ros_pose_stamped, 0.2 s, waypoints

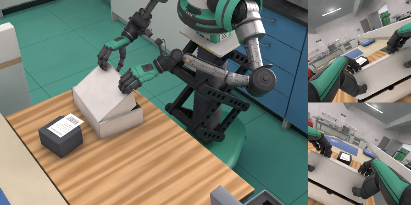R 515 -33 160, 42 22 -88, 91 -10 41, 49, tips 15 17 124, 21 80 125, 4 81 125, -12 81 122, -27 83 109. L 530 113 158, 36 -31 -88, -91 11 -41, 49, tips 15 -16 124, 21 -80 126, 4 -81 125, -13 -82 121, -28 -83 109. Base. Camera 1238 1214 1144, -47 -62 -63, -80 60 0
right_pose: {position: {x: 0.5146, y: -0.0325, z: 0.1600}, orientation: {x: 0.702, y: 0.669, z: 0.234, w: 0.067}}
right_gripper: {position: 0.0491}
right_thumb: {thumb_x: 0.0155, thumb_y: 0.0166, thumb_z: 0.1244}
right_index: {index_x: 0.0208, index_y: 0.0799, index_z: 0.1254}
right_middle: {middle_x: 0.0039, middle_y: 0.0815, middle_z: 0.1253}
right_ring: {ring_x: -0.0123, ring_y: 0.0813, ring_z: 0.1218}
right_little: {little_x: -0.0274, little_y: 0.0832, little_z: 0.1090}
left_pose: {position: {x: 0.5303, y: 0.1132, z: 0.1583}, orientation: {x: -0.621, y: 0.744, z: -0.243, w: 0.037}}
left_gripper: {position: 0.0492}
left_thumb: {thumb_x: 0.0154, thumb_y: -0.0163, thumb_z: 0.1244}
left_index: {index_x: 0.0207, index_y: -0.0796, index_z: 0.1255}
left_middle: {middle_x: 0.0042, middle_y: -0.0812, middle_z: 0.1252}
left_ring: {ring_x: -0.0126, ring_y: -0.0819, ring_z: 0.1214}
left_little: {little_x: -0.0275, little_y: -0.0830, little_z: 0.1091}
base: {forward: 0.0000, left: 0.0000, turn_left: 0.000}

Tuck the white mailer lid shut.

right_pose: {position: {x: 0.5175, y: -0.0328, z: 0.1567}, orientation: {x: 0.688, y: 0.666, z: 0.268, w: 0.107}}
right_gripper: {position: 0.0387}
right_thumb: {thumb_x: 0.0156, thumb_y: 0.0229, thumb_z: 0.1238}
right_index: {index_x: 0.0207, index_y: 0.0758, index_z: 0.1254}
right_middle: {middle_x: 0.0039, middle_y: 0.0782, middle_z: 0.1253}
right_ring: {ring_x: -0.0124, ring_y: 0.0772, ring_z: 0.1218}
right_little: {little_x: -0.0274, little_y: 0.0790, little_z: 0.1090}
left_pose: {position: {x: 0.5336, y: 0.1132, z: 0.1549}, orientation: {x: -0.610, y: 0.737, z: -0.282, w: 0.073}}
left_gripper: {position: 0.0304}
left_thumb: {thumb_x: 0.0154, thumb_y: -0.0211, thumb_z: 0.1244}
left_index: {index_x: 0.0207, index_y: -0.0758, index_z: 0.1255}
left_middle: {middle_x: 0.0042, middle_y: -0.0763, middle_z: 0.1251}
left_ring: {ring_x: -0.0126, ring_y: -0.0818, ring_z: 0.1214}
left_little: {little_x: -0.0275, little_y: -0.0759, little_z: 0.1091}
